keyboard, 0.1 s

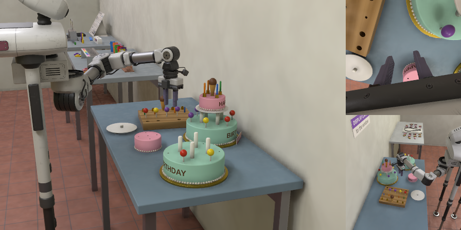R -11 551 1898, 0 100 -1, 77 0 -64, 40. Base. Camera 709, 0 30 95, 100 0 0

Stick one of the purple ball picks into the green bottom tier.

> a2 f1 w23
